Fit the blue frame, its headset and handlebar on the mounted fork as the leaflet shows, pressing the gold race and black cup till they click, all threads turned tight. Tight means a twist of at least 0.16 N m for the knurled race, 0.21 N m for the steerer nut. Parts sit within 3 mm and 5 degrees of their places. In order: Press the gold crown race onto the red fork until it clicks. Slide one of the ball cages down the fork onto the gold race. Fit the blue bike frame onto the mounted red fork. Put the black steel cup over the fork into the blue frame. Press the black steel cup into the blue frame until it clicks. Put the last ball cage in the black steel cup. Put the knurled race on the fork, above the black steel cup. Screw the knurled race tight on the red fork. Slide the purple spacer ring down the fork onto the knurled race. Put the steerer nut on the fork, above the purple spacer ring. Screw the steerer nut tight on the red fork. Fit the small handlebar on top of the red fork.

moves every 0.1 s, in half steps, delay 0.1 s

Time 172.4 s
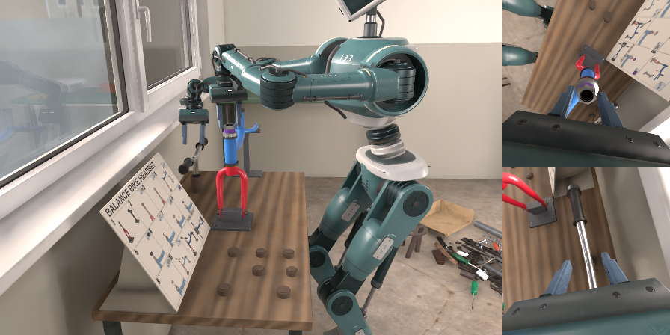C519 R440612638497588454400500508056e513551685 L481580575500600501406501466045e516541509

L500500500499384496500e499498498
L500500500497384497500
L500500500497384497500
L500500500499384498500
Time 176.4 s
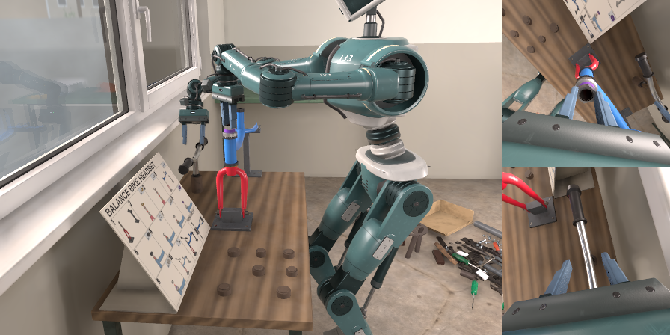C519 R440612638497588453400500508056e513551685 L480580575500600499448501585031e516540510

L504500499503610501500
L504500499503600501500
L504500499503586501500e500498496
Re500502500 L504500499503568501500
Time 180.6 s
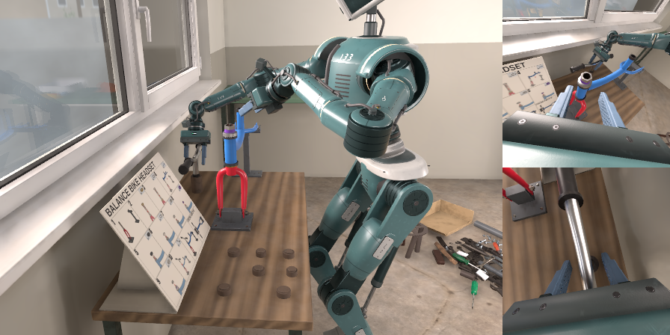C519 R440632636497588453400500508052e512560680 L496565558443553563574500568048e558555457

R500500500500500500460
R500500500500500500466
hold
hold
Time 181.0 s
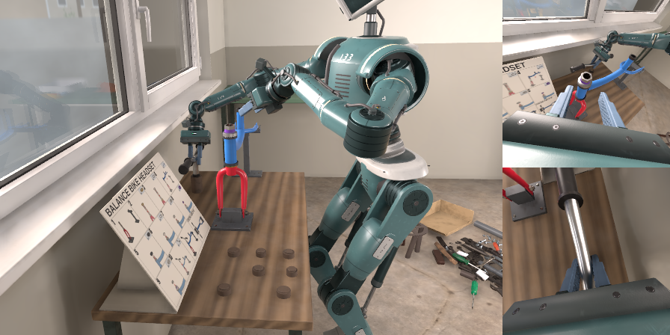C519 R440632636496588453400500508022e511560680 L496565558443553563574500568048e558555457

hold
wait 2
R500484500
R500468500
R500450500
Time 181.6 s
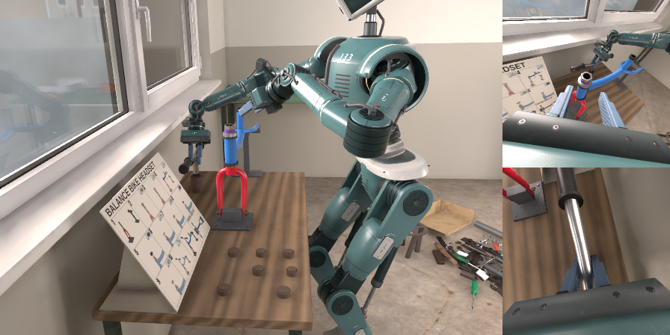C519 R440631636497589454400501508021e512560680 L496565558443553563574500568048e558555457

R500440500
R498422501
R498406501498500501500
R501396497
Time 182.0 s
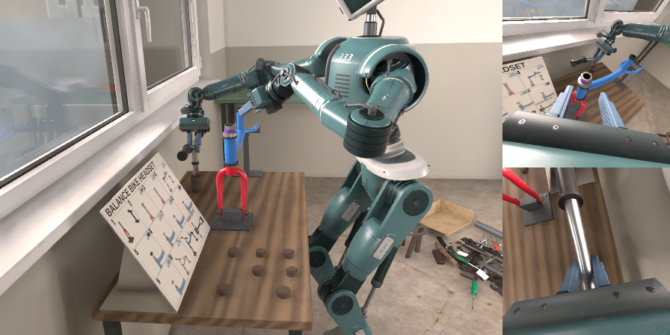C519 R440617637496589454400500508021e513554684 L496565558443553563574500568048e558555457

R504394494
R508394486500502500500
R512398476500508500500
R519410467500524500500
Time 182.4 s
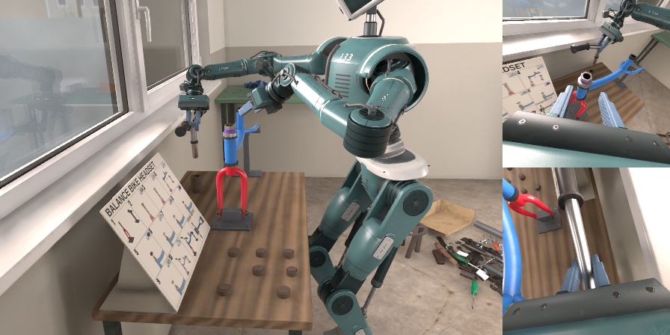C519 R441595635495589454400500510021e514545687 L496565558443553563574500568048e558555457

R523422459498540501500
R528432450498548501500
R532434445497550499500
R535436441499550498500
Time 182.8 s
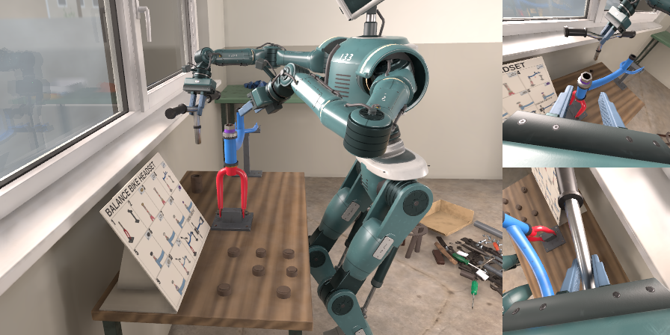C519 R447579625481588457408499539021e518538692 L496565558443553563574500568048e558555457

R535438441499550498500e500462496
R536440439498550501500e492458484
R536438439498548501500e486456475
R537436440499548498500
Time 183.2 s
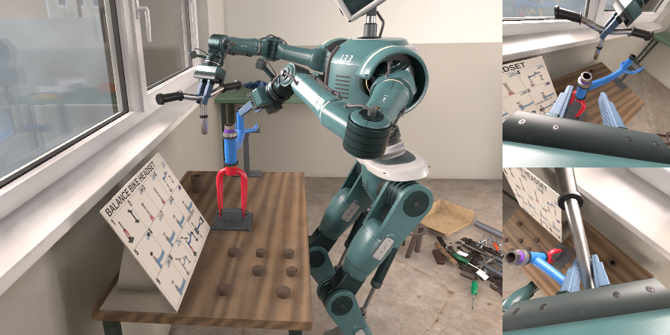C519 R454567613467588467428499570021e518531691 L496565558443553563574500568048e558555457

R536438443499548498500
R538438442500550500500
R538440442498550501500
R539442442498550501500
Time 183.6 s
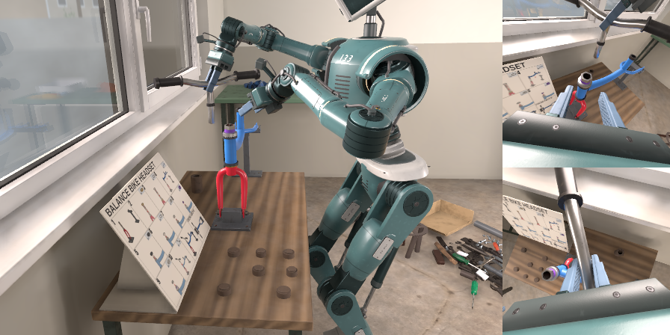C519 R462554601457588481458500591021e513520682 L496565558443553563574500568048e558555457

R541448439500548500500
R545460433500542500500
R549474427500536500500e489450412
R547488432498528501500e494460419
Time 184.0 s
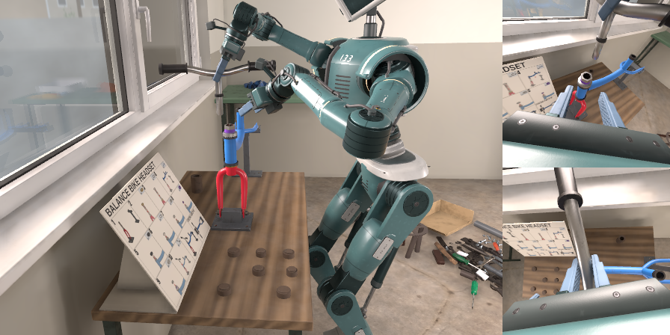C519 R471545587453588496491500600021e509509666 L496565558443553563574500568048e558555457

R538496444498522501500
R526502462498514501500
R516500474499508498500
R508500488
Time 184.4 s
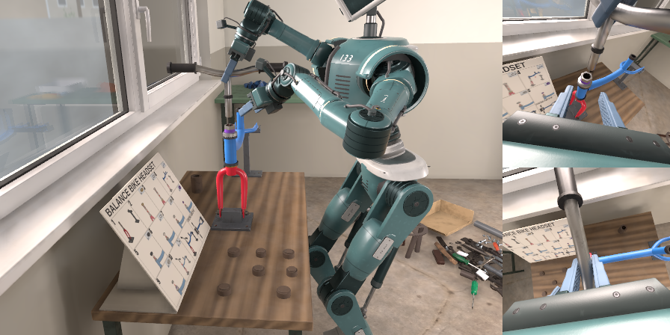C519 R479544576453588502506501600021e508503651 L496565558443553563574500568048e558555457

R505498496
hold
hold
R500498500501502502500
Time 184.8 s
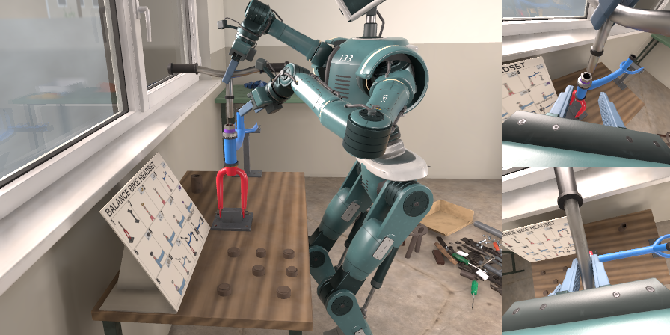C519 R479544575454589502506501600021e508502649 L496565558443553563574500568048e558555457

hold
hold
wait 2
R499508496
R498518494
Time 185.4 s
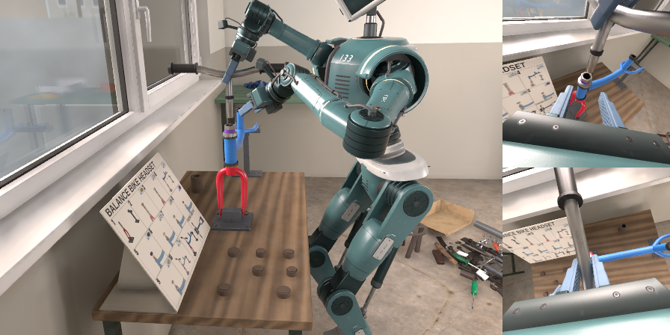C519 R479544575453588503507500600021e508502649 L496565558443553563574500568048e558555457

R499520496
R501514497
R502506499
hold
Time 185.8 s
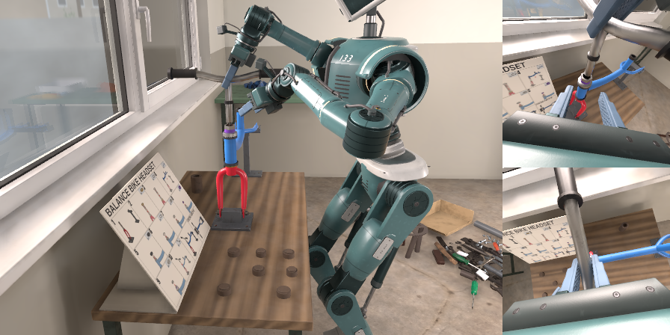C519 R479548575453588503507500600021e507504648 L496565558443553563574500568048e558555457

R500498500
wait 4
R500500500
R500504500
R500508500
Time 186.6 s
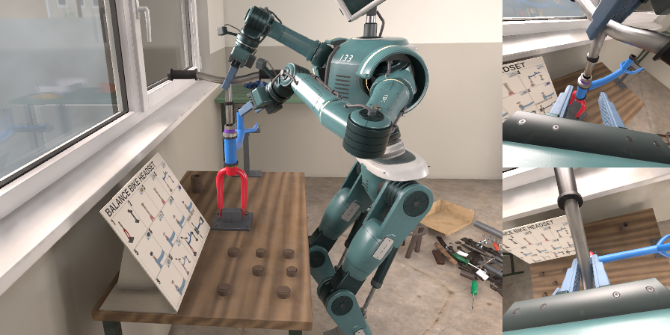C519 R479549574453588503507500600021e506504648 L496565558443553563574500568048e558555457

R503510501
R503510501
R502508499
R500506500
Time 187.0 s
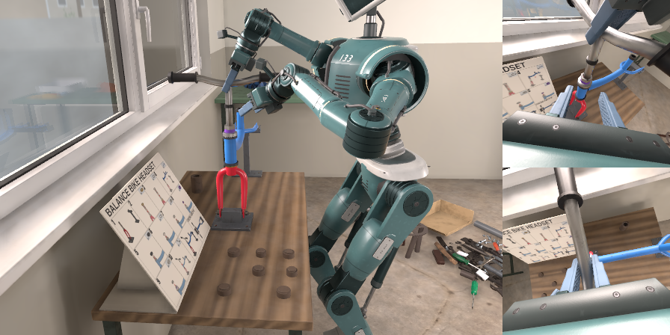C519 R479551575453588503507500600021e506505648 L496565558443553563574500568048e558555457

hold
hold
hold
R502514499
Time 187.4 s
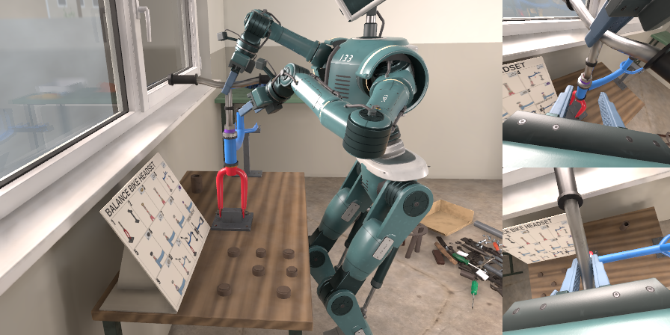C519 R479553575453588503507500600021e506506648 L496565558443553563574500568048e558555457

R502532499
R502542499
R502542499
R502532499
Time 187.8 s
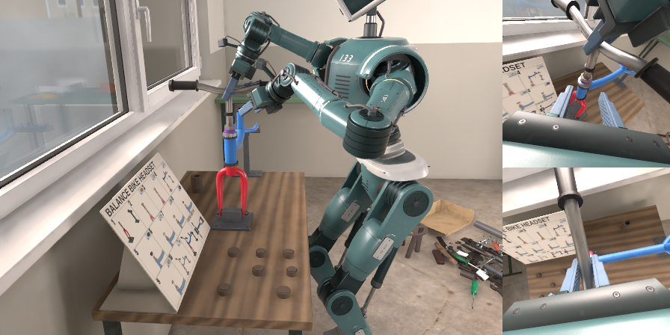C519 R479558574453588503507500600021e504508648 L496565558443553563574500568048e558555457

R503522501
R502514499
R502514499499500498500
hold
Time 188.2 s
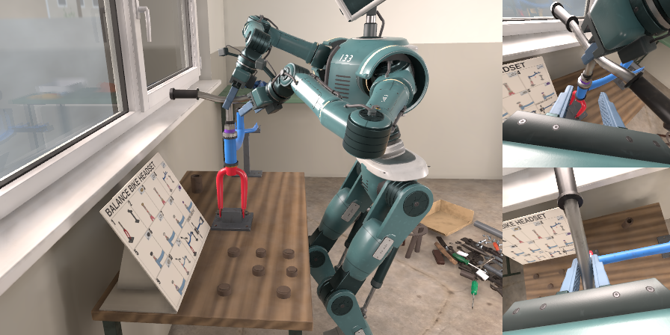C519 R479564574453588503507500600021e503511648 L496565558443553563574500568048e558555457

hold
hold
R502502499500500500526
hold
hold
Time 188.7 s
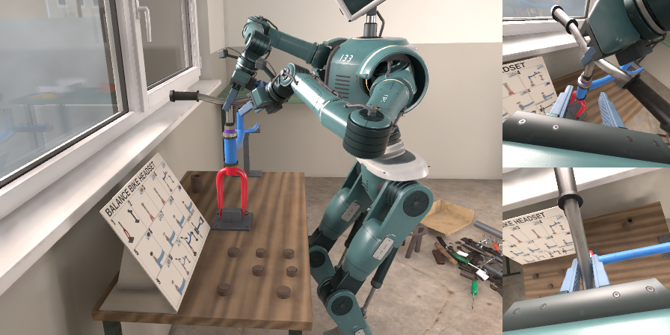C519 R479565574453588503507501600024e503511648 L496565558443553563574500568048e558555457

hold
hold
hold
hold
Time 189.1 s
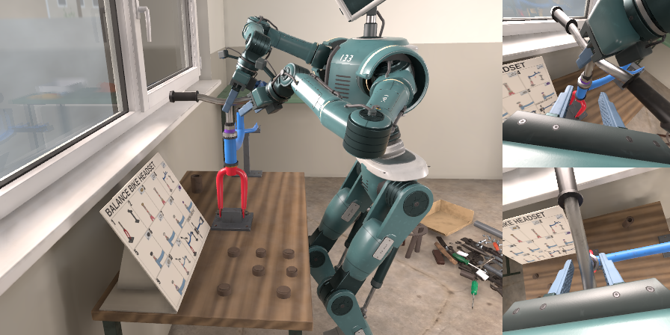C519 R479565574453588503507501600047e503511648 L496565558443553563574500568048e558555457

hold
R500484500
R501462502
R500436504
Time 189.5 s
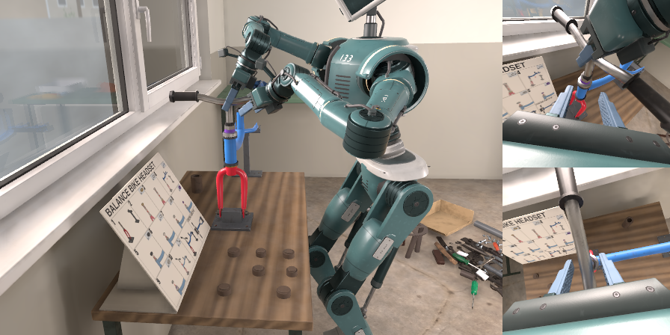C519 R479563574453588503507500600047e503511648 L496565558443553563574500568048e558555457

R503422512e520462514
R513430538
R524446566
R530468583
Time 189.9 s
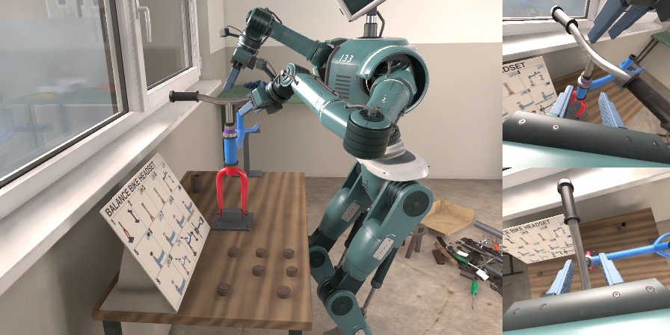C519 R481549580453588503507501600047e507504652 L496565558443553563574500568048e558555457

R531482585
R526490571
R521492558
R514496542
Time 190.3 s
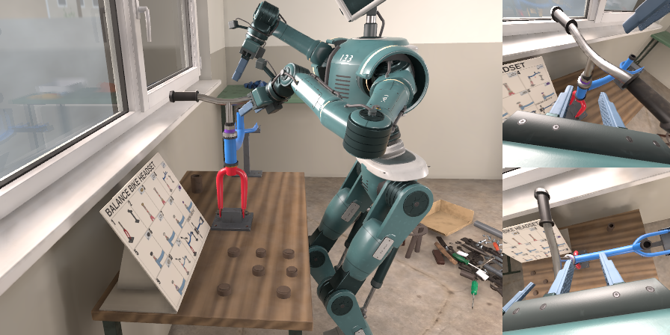C519 R487545596453588503507501600047e512504668 L496565558443553563574500568048e558555457

R510498526
R505498513
hold
hold
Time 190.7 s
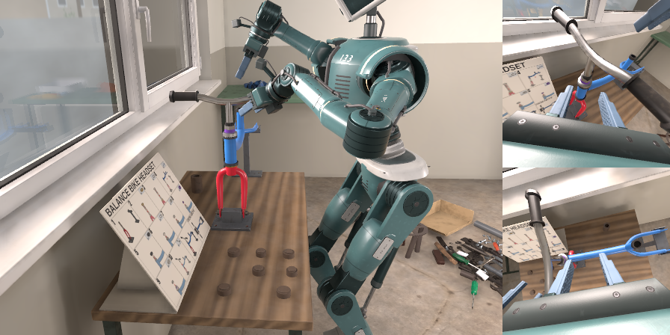C519 R488544601453588503507501600047e515505675 L496565558443553563574500568048e558555457

hold
hold
hold
hold
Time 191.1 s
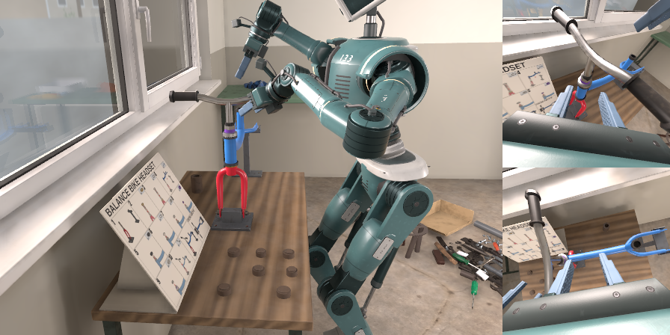C519 R488544601453588503507500600047e515505675 L496565558443553563574500568048e558555457

hold
hold
hold
hold
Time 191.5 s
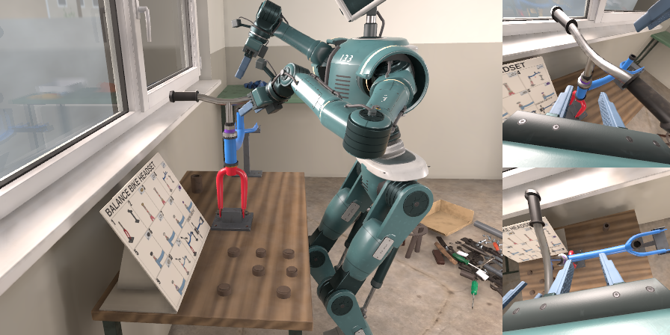C519 R488544601453588503507500600047e515505675 L496565558443553563574500568048e558555457

done
